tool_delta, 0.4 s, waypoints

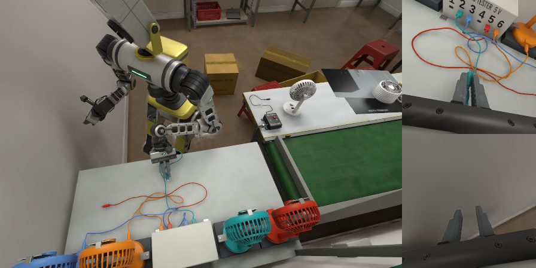R -598 795 608, -77 64 6, 8 1 100, 27. L -137 805 305, 16 67 -72, -94 -13 -33, 10. Base. Camera 885, 2 83 55, 100 -2 0

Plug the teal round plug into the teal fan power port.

R500500500 L473556466479496515490 B500500500
